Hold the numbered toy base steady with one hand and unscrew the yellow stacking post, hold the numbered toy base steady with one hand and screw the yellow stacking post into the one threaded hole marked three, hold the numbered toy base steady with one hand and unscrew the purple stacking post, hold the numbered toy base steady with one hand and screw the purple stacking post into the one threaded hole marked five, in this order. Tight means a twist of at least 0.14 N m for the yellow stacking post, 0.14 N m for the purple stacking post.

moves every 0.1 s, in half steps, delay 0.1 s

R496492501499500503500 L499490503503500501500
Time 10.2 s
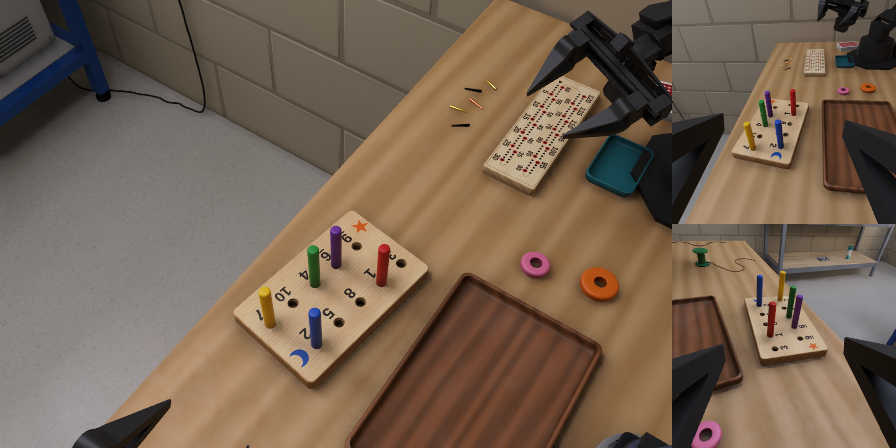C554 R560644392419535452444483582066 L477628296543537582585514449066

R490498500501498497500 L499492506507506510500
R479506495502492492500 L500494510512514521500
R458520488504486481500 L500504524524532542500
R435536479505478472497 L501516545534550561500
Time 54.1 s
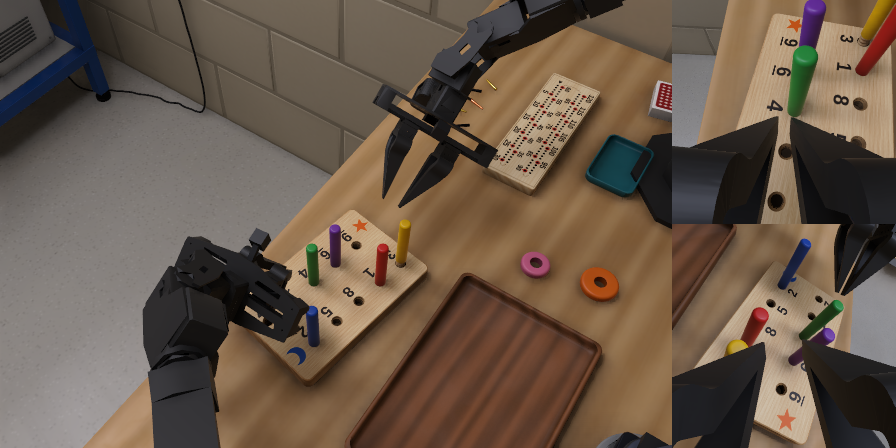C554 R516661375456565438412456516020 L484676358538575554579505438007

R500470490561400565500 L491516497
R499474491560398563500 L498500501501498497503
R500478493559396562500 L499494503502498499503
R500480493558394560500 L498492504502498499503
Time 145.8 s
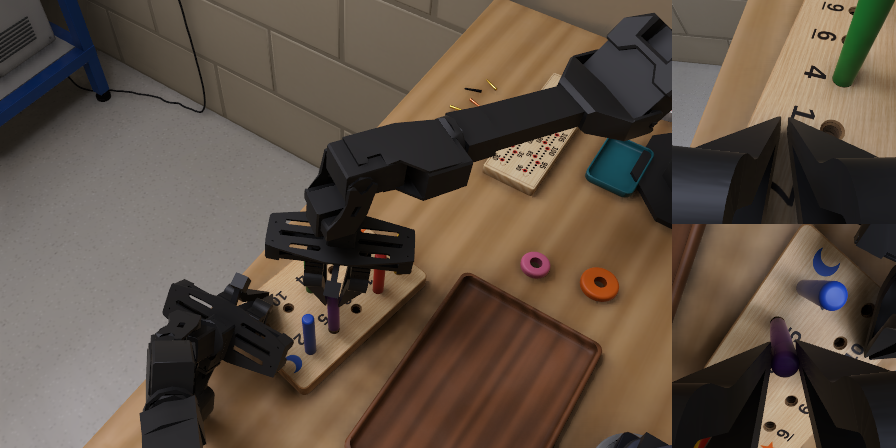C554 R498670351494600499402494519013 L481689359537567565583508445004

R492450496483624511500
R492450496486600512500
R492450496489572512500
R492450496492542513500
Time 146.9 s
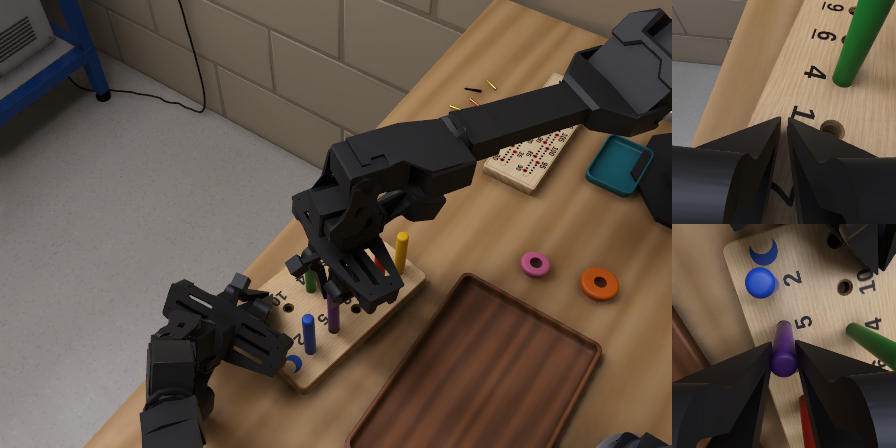C554 R498671351493600499447497585013 L481689359537567565583508445004

R496474498496500505512
hold
hold
hold
R496474501497498507500
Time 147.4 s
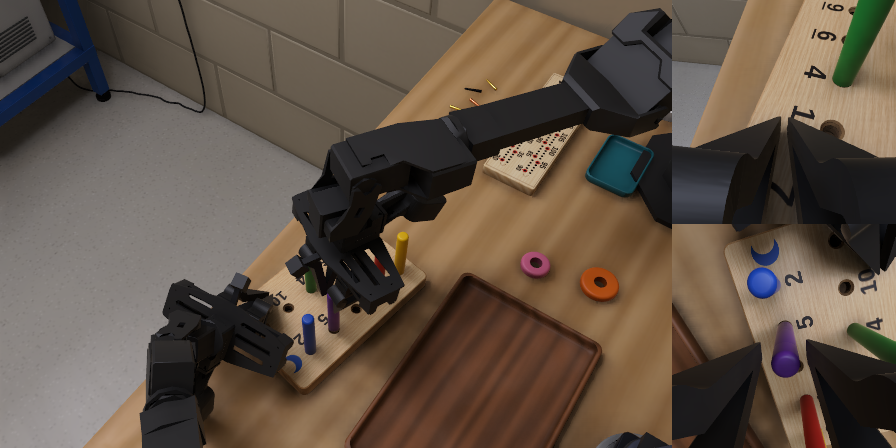C554 R498671351493600499447497585025 L481689359537567565583508445004

R493466500498486511500
R492454498499466513500
R492446498503432512500
R493442500506402513500
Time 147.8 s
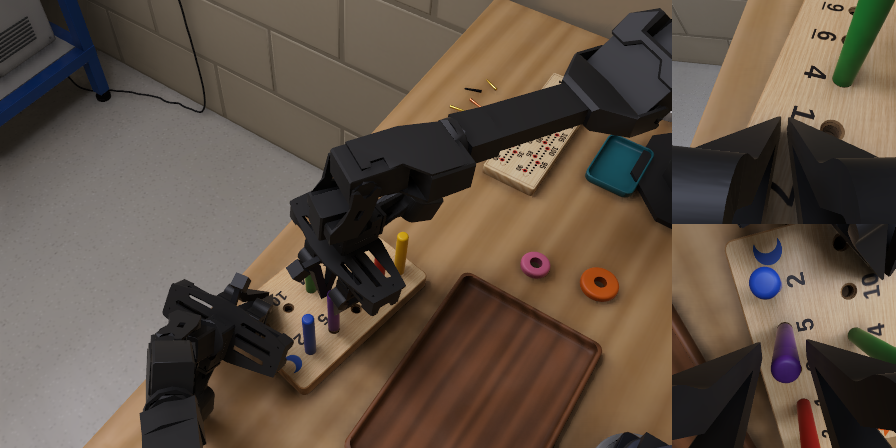C554 R498672351493600499441497581025 L481689359537567565583508445004

R491454501508380512500
R490470500508370509500
R488472501510366508500
R490476500512364507500
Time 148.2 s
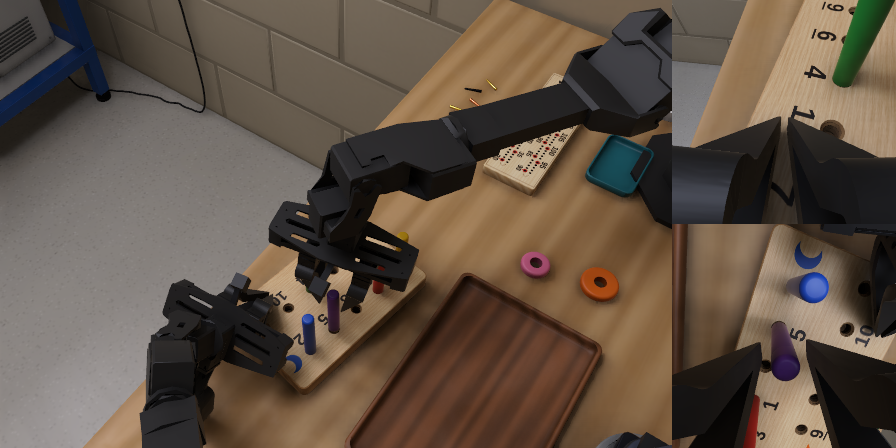C554 R497670351492600499402492518025 L481689359537567565583508445004

R493484500512366504500
R493484500512366504500
R493482497511364505500
R493482497511364505500
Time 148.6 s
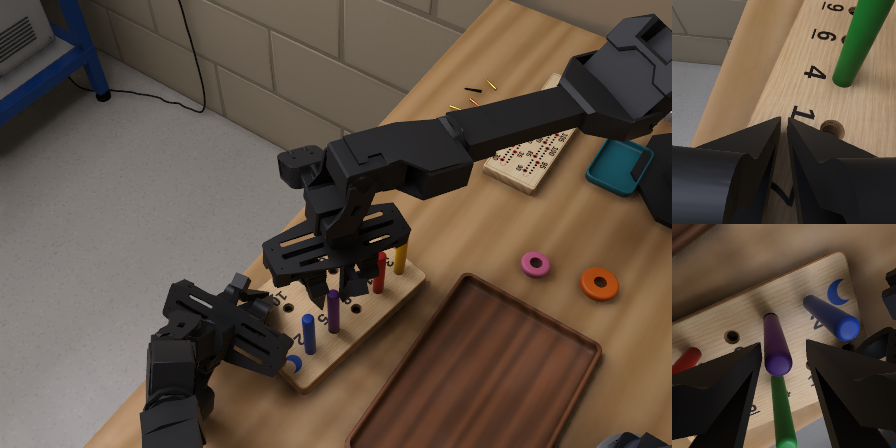C554 R497670351492600499415493448025 L481689359537567565583508445004

R495480496512364507500
R495482496512366507500
R497482495512366507500
R497480492511364505500
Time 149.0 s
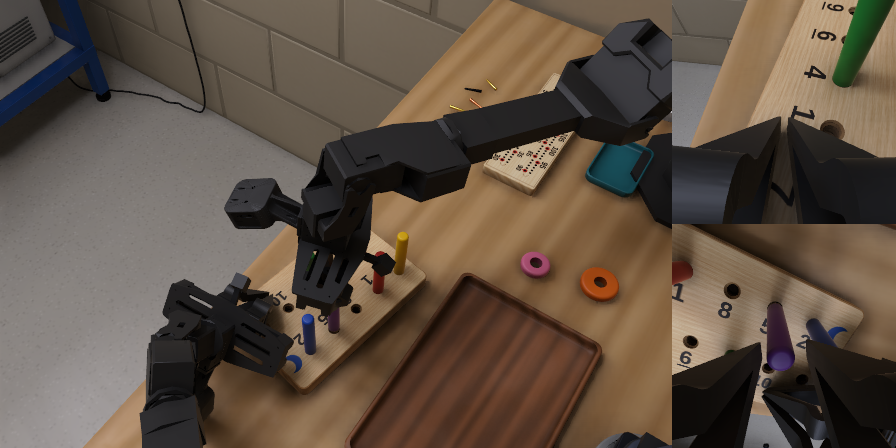C554 R496670351492600500480498402025 L481689359537567565583508445004

R497478492512362507500
R500476493512362507500
R501468494512364507500
R500458493511364509500
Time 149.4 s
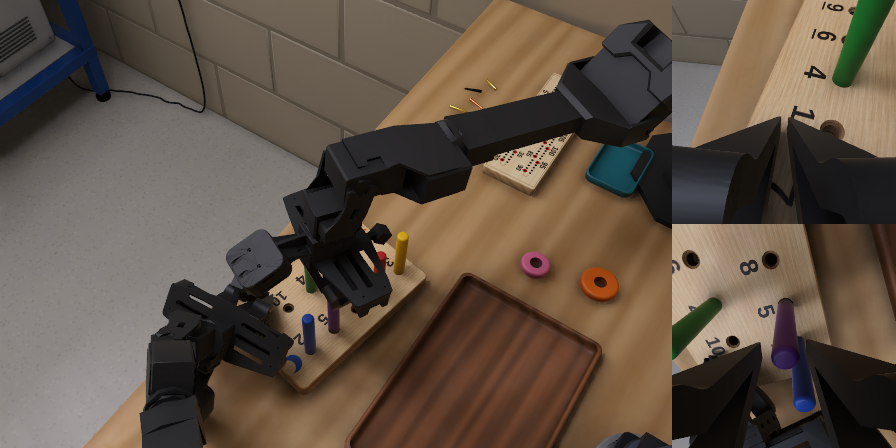C554 R497670350492600500567506426025 L481689359537567565583508445004

R501454494510366510500
R499454496510370510500
R499450496508390512500
R498450497505418511500
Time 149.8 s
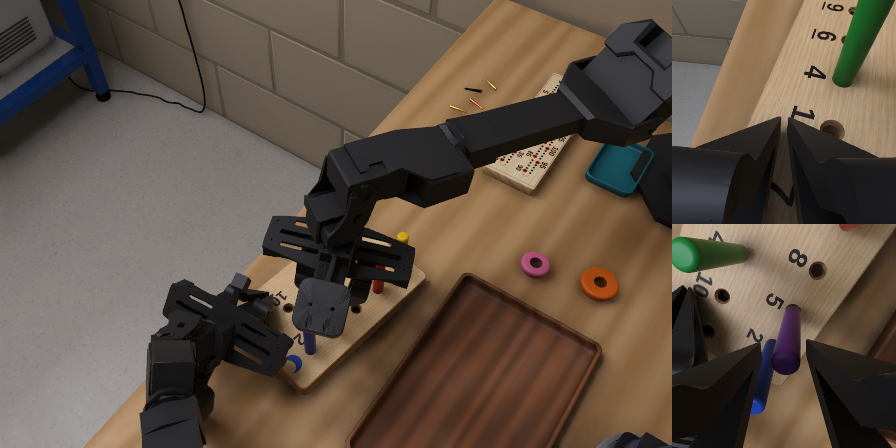C554 R497670350492600500600508497025 L481689359537567565583508445004

R497452495501450512500
hold
R497454495497492509500
hold
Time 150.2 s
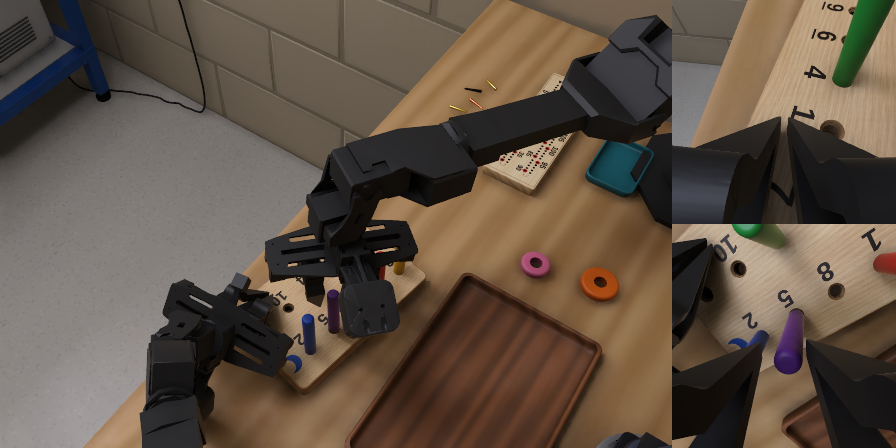C554 R497670350491600500596508525025 L481689359537567565583508445004

hold
R498452497
R497452499
R497454499
R498456501495498511500
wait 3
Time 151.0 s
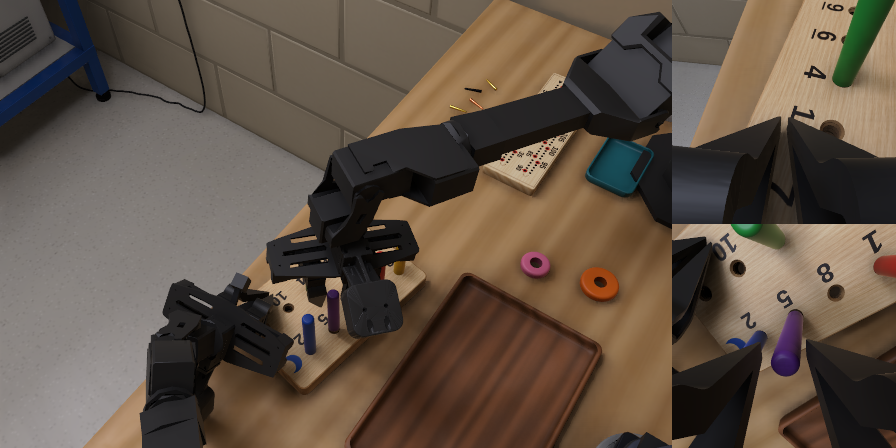C554 R498671350491600500596509526025 L481689359537567565583508445004

R494452499496500508496
hold
R494452499496500508478
hold
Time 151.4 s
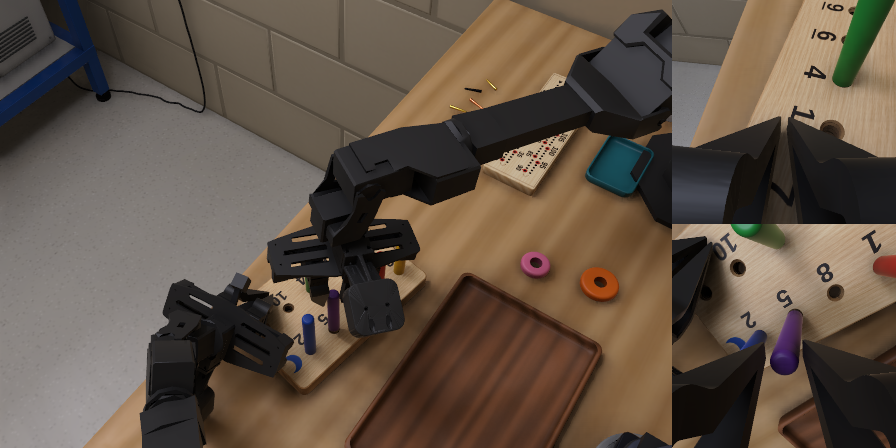C554 R498670350491600500596509527021 L481689359537567565583508445004

hold
hold
R490460500495510511500
R487464499492528510500
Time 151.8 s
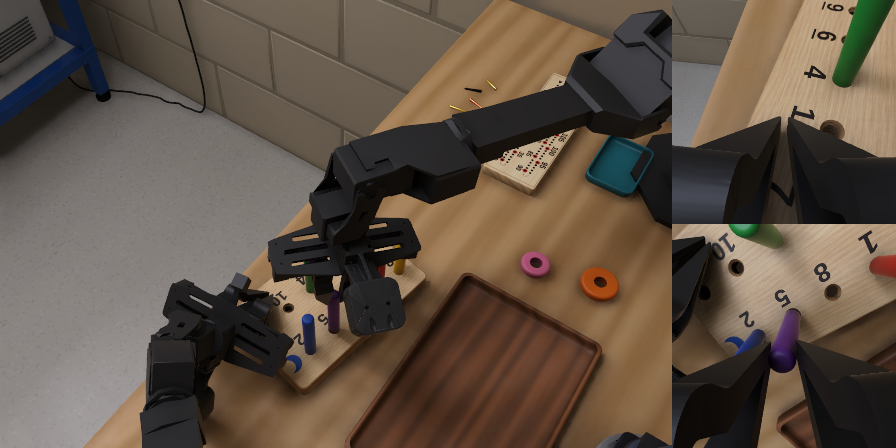C554 R498670350491600500596508526014 L481689359537567565583508445004

R486470497491558508500
R487478499487590506500
R488482501486616505500
R488484501486630505500
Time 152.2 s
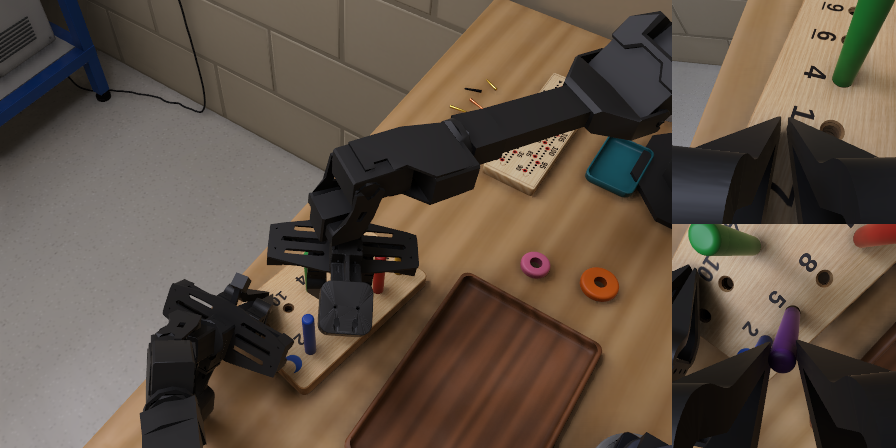C554 R498670350491600500599509489014 L481689359537567565583508445004

R488484501485634503500
R488484501485636503500
R491482501483634504500
R493482500483636504500
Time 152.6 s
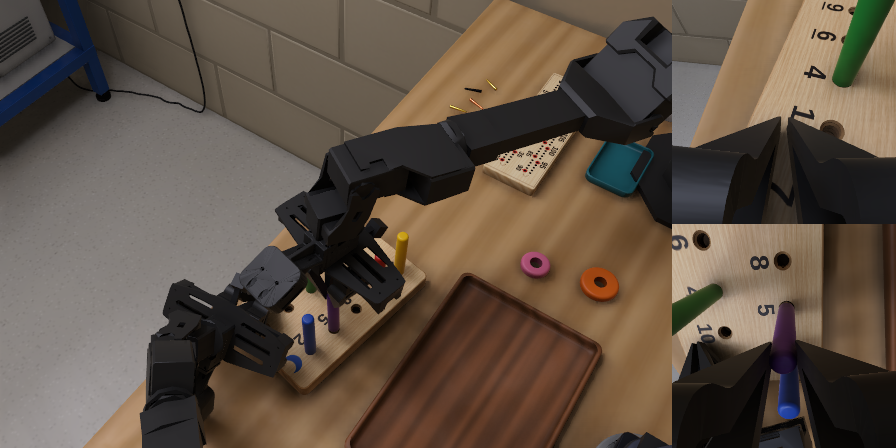C554 R497670350492600500552504415013 L481689359537567565583508445004

R494478502483636504500
R496468501482636505500
R496464501482636505500
R496460501481636508500
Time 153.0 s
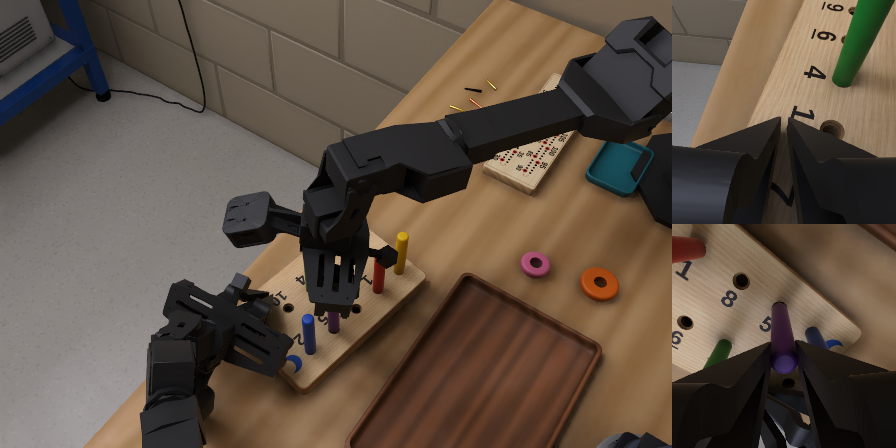C554 R497670351492600500483499401013 L481689359537567565583508445004

R496460498481638508500
R496460498481638508500
R495460496481636508500
R497460495481636508500
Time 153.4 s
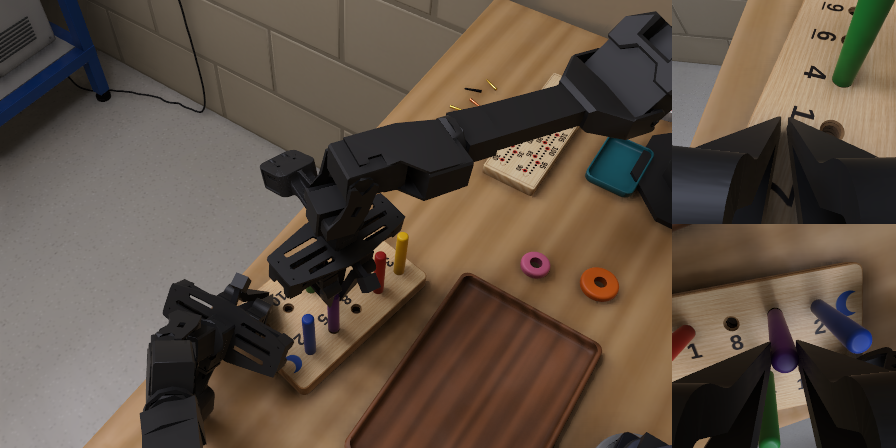C554 R497671352493600500411493455013 L481689359537567565583508445004

R497460495480636509500
R496460493480636509500
R496458493480634509500
R494458492481630508500
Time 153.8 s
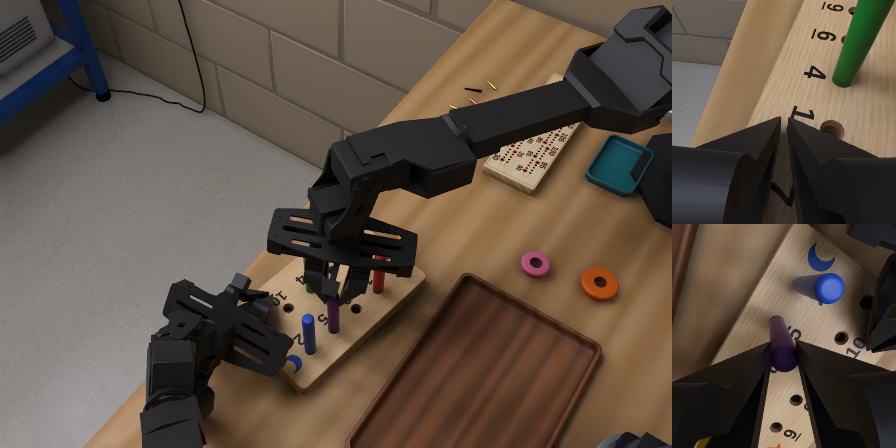C554 R498671352492600499407493536013 L481689359537567565583508445004

R494458492484616508500
R494458492487590509500
R494456492491558511500
R493456493493530512500
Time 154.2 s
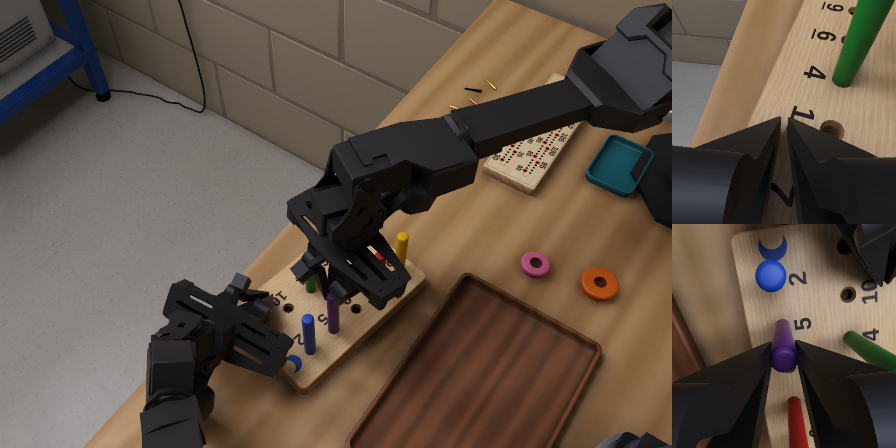C554 R498671351492600499440496580013 L481689359537567565583508445004

R493456493
hold
hold
R496474498499500506500
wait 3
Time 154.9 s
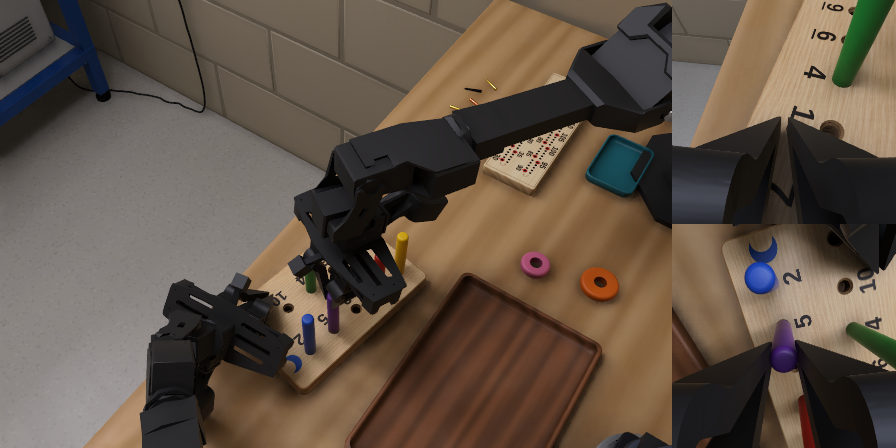C554 R498671351492600499447496585013 L481689359537567565583508445004

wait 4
R496474498499500506512
hold
hold
hold
R495472496497496507500
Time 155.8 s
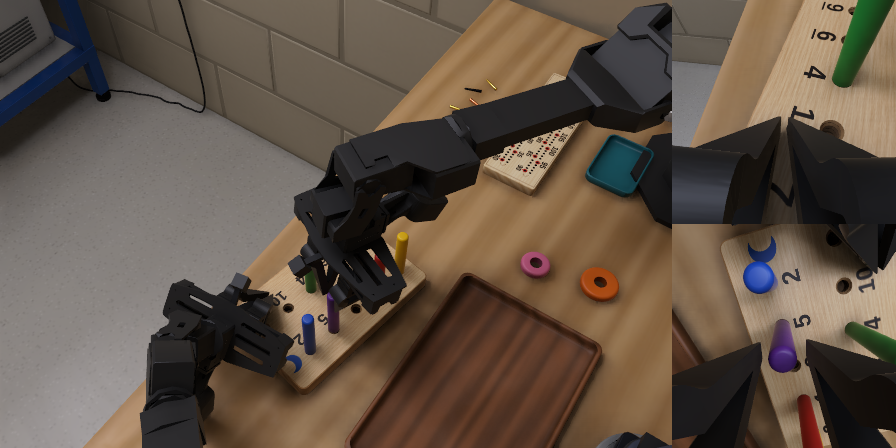C554 R498671351492600500447496585025 L481689359537567565583508445004

R494462495497480509500
R493456493498456511500
R492462496502422511500
R491470497508394509500
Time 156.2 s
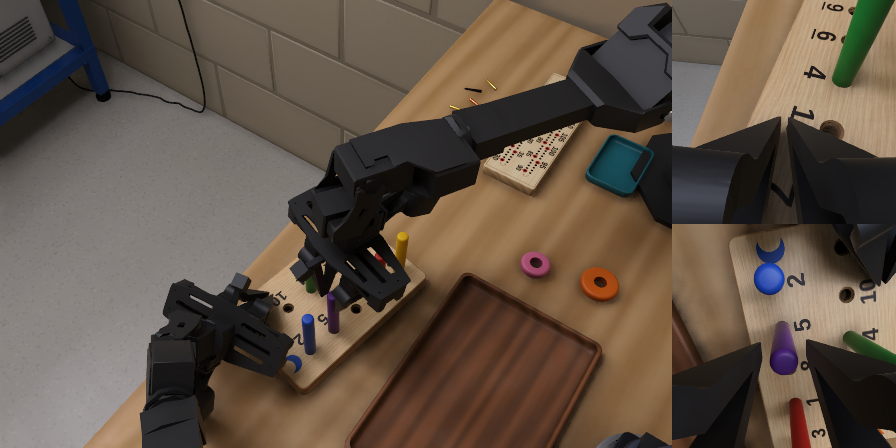C554 R498671351491600499434495575025 L481689359537567565583508445004

R490476500510376508500
R490480500512368507500
R491486501512366504500
R491486501512366504500
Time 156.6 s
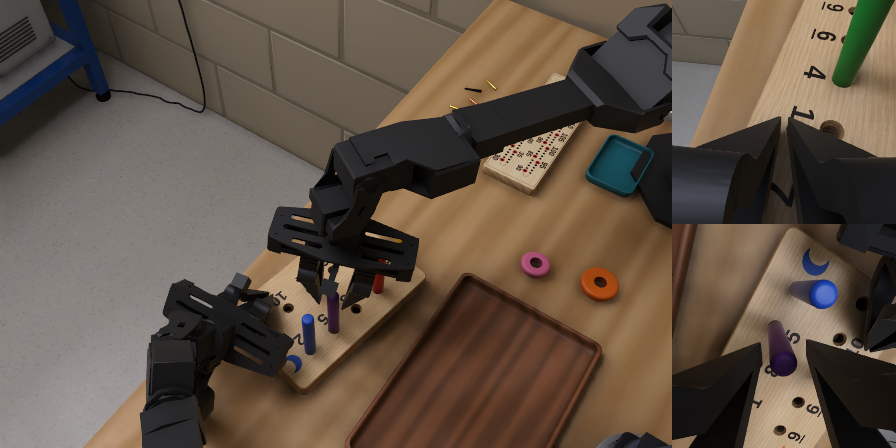C554 R497671351491600499400491500025 L481689359537567565583508445004

R491484501512366504500
R493480500512366504500
R493482497512366507500
R495482496512364507500
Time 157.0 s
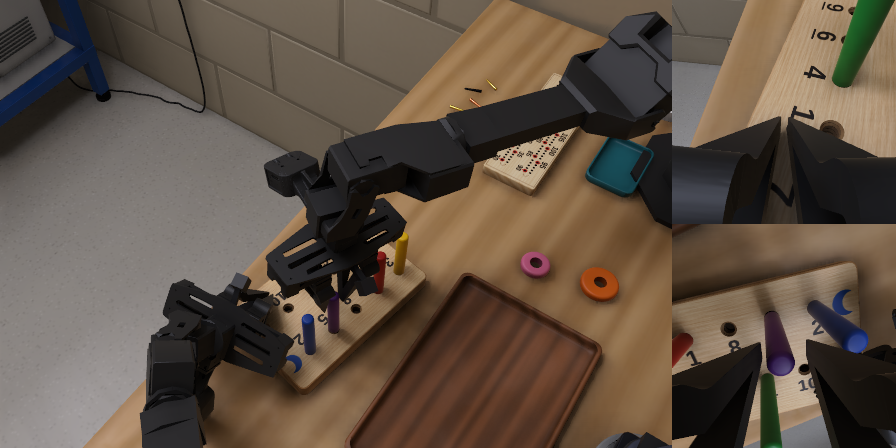C554 R497671351492600499425493434025 L481689359537567565583508445004

R495482496512364507500
R496482493513364505500
R497482492513364505500
R497482492513364505500
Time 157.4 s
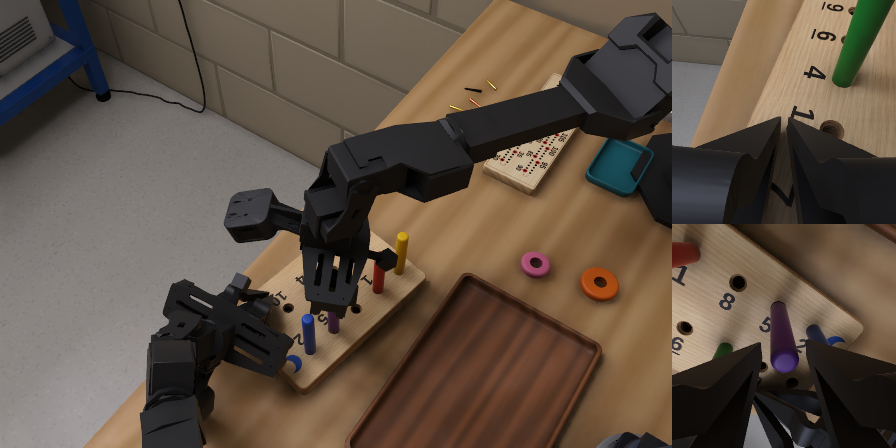C554 R497671351491600500497499400025 L481689359537567565583508445004

R499478491513364505500
R501474494513364505500
R499468496512364507500
R499460496511364509500
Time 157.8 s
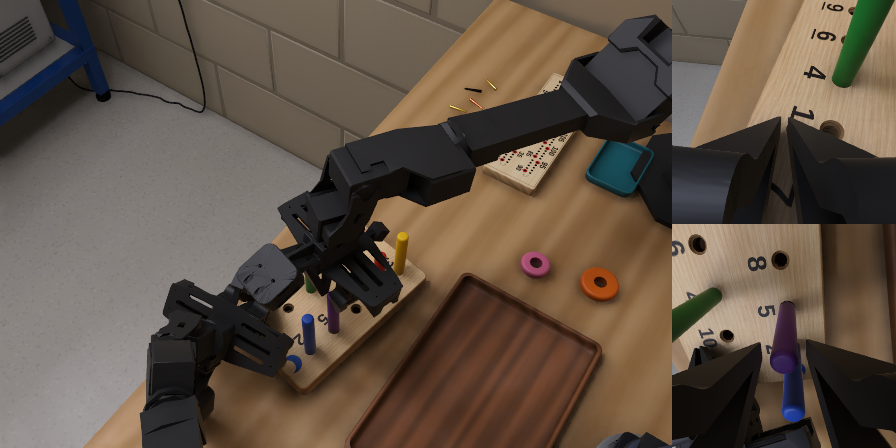C554 R497671350491600501578507438025 L481689359537567565583508445004

R498458497511366509500
R497452495510374510500
R497448495508398512500
R498450494503426512500
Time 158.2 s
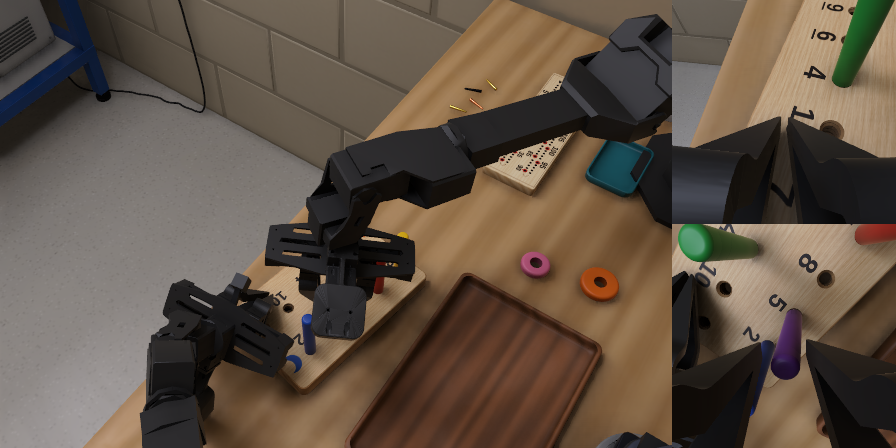C554 R497671350491600501599509509025 L481689359537567565583508445004

R498452494500460510500
R497452495497482509500
hold
hold
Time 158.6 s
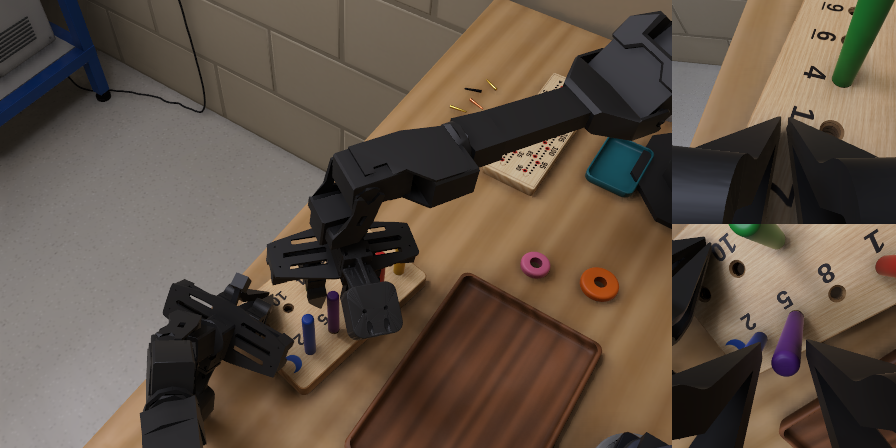C554 R497671350491600500596509526025 L481689359537567565583508445004

R496452498496500508496
R497452499496500508475
hold
hold
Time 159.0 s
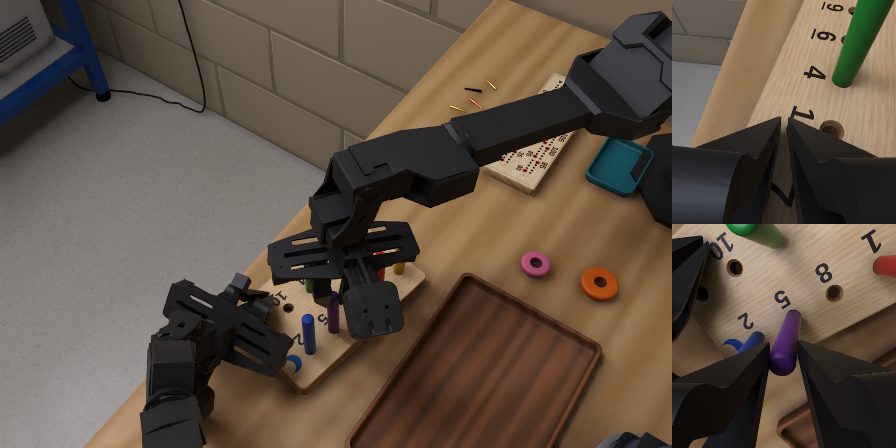C554 R498671350492600500596508527014 L481689359537567565583508445004

hold
R492454498495502511500
R489458498492518510500
R489462498491540508500
R489470498488576508500
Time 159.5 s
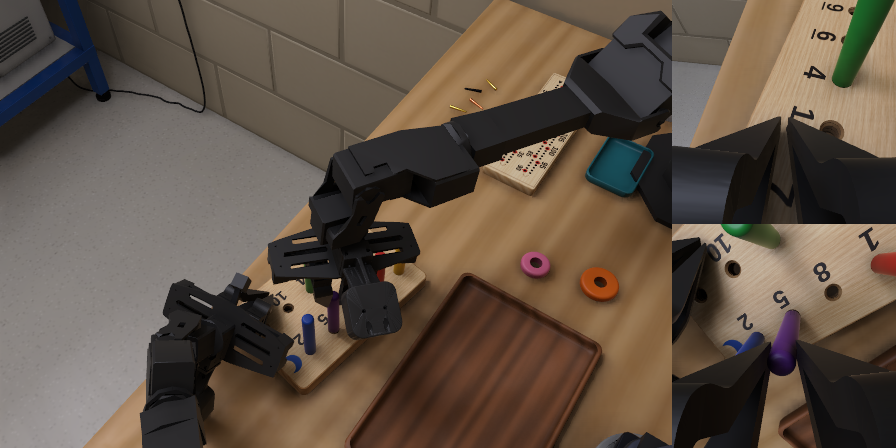C554 R498671350492600500597508522013 L481689359537567565583508445004

R489478498487604506500
R487480499486624505500
R487480499485632503500
R488480501483636504500
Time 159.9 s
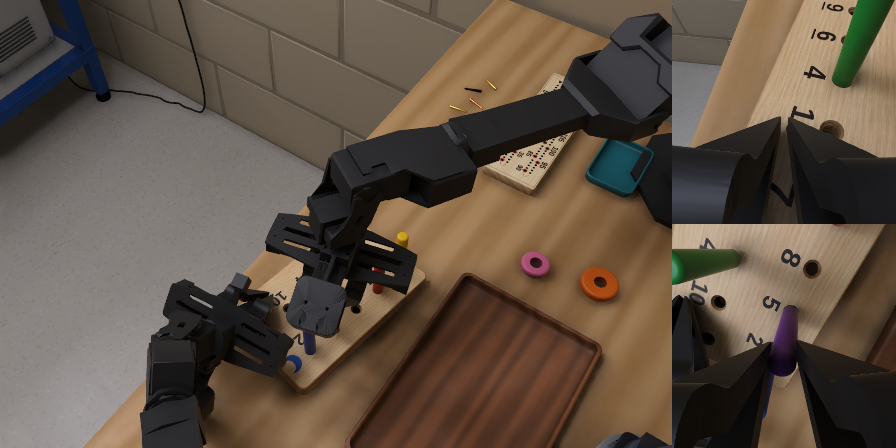C554 R497671350492600500592508461013 L481689359537567565583508445004

R491480501485636506500
R492478503485636506500
R494478502483636504500
R494470502483636504500
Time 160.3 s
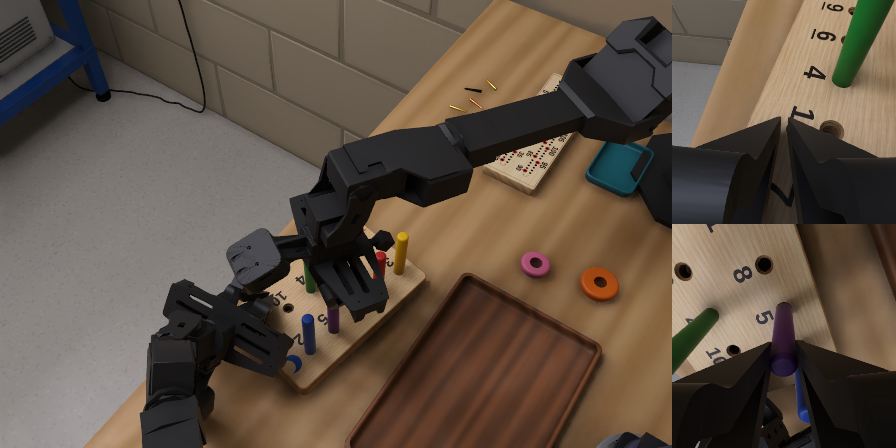C554 R497671351492600500533503406013 L481689359537567565583508445004

R496464501482636505500
R496460501482636505500
R497456499480636506500
R497454499481636508500
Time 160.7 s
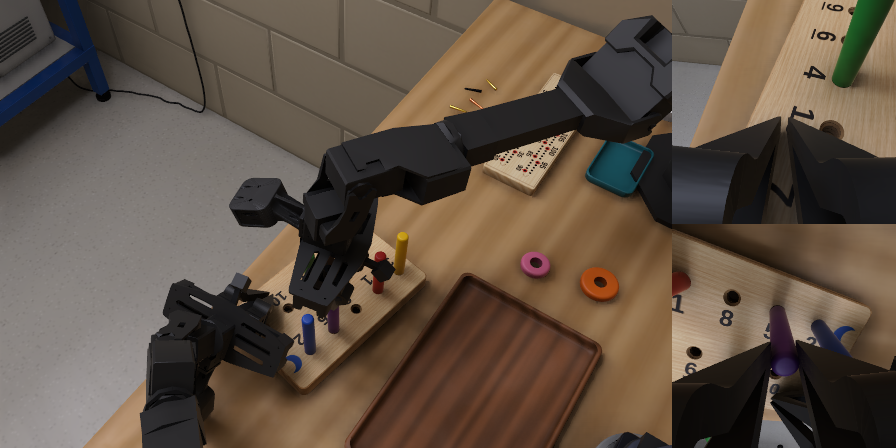C554 R497672351493600500454497411013 L481689359537567565583508445004

R496454498481636508500
R497454495481636508500
R497454495481636508500
R496454493480636509500
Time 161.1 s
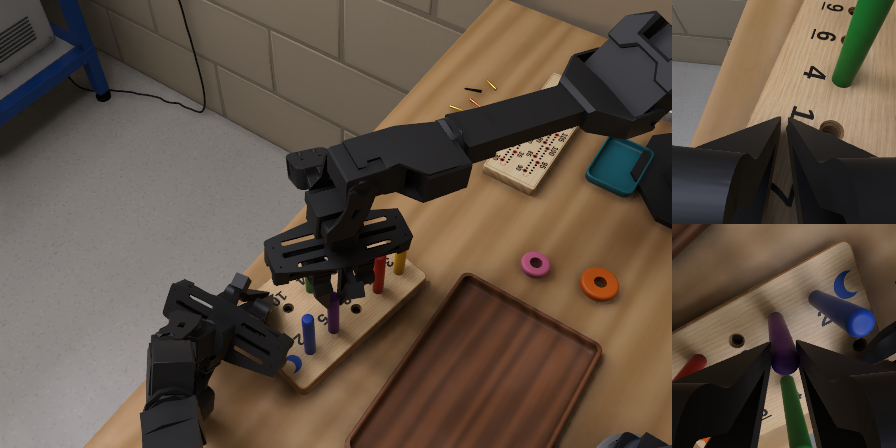C554 R498672352493600499401493484013 L481689359537567565583508445004

R496454493481636511500
R494454492482632510500
R494454492482626510500
R494452492485602510500
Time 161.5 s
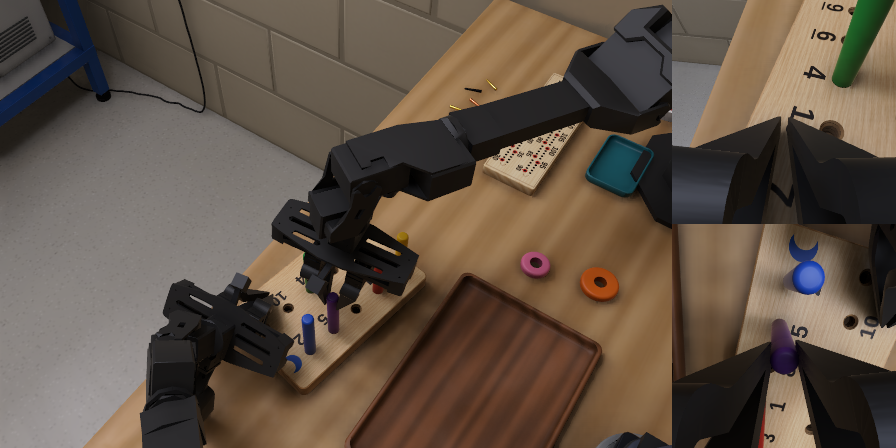C554 R498672352493600499416494553013 L481689359537567565583508445004

R493452493488576511500
R493452493491542511500
R493452493493520512500
hold
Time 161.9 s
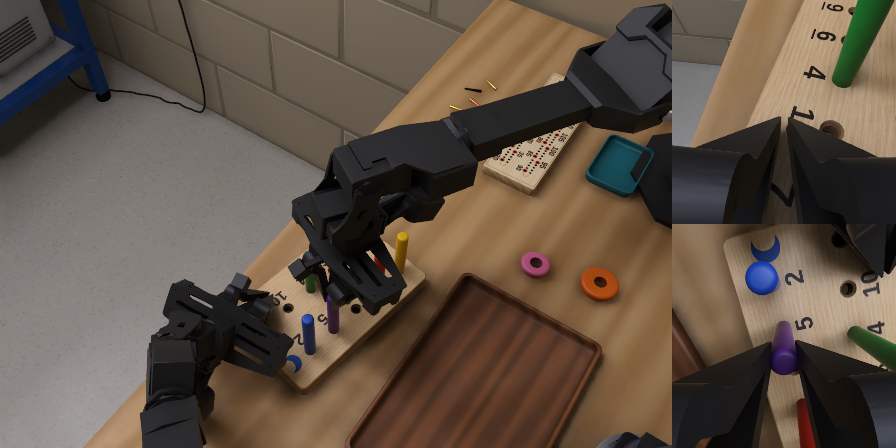C554 R498672351492600499445497583013 L481689359537567565583508445004

hold
R496474498499500506500
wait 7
R496474498499500506512
hold
hold
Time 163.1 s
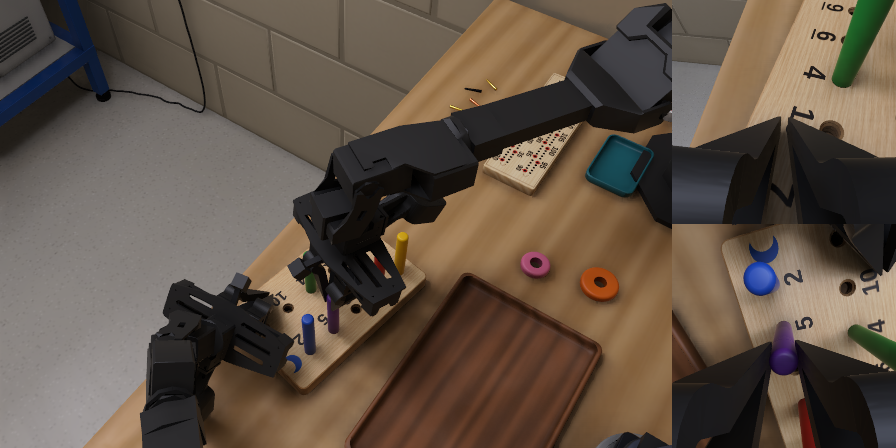C554 R498672351492600499446497584020 L481689359537567565583508445004

hold
R495472496497496507500
R496462493498478511500
R494454492501452512500
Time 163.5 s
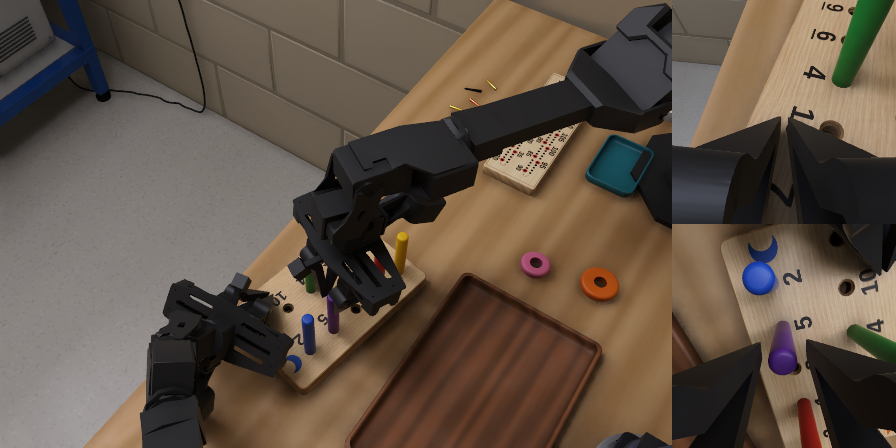C554 R498672351492600499445496583025 L481689359537567565583508445004

R493454493505414511500
R494452495508392512500
R492456496507398510500
R491462497506422508500
